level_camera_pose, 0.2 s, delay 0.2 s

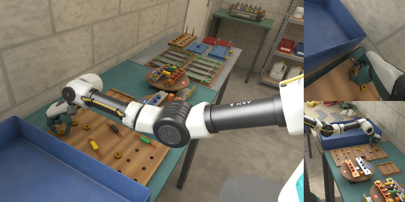R -259 581 605, 0 100 0, -100 0 6, 11, tips 15 28 124, 16 63 126, 6 44 67, -9 40 59, -21 40 54. Base. Camera 598, 7 56 82, 99 -12 0
R435645401500600500400500506011t500500500i500500500m500500500r500500500l500500500 B500500500

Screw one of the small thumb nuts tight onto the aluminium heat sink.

R446635405500600500400500498000t501505499i500494498r499502500l500500501
